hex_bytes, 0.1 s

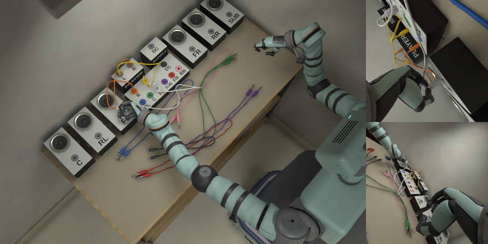R 302 1189 709, -25 97 5, -94 -26 21, 12, tips 14 22 90, 14 57 92, 6 36 62. L -266 1326 516, -96 26 -11, 11 -3 -99, 0, tips 14 -34 90, 16 -46 92, 5 -38 53. Base. Camera 1421, 0 94 34, 100 0 0

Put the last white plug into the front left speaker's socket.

800800800800800800D848008008008008008008008008007DD8007F5800800800FFD7F286685A7E679984E8007F7813800800800
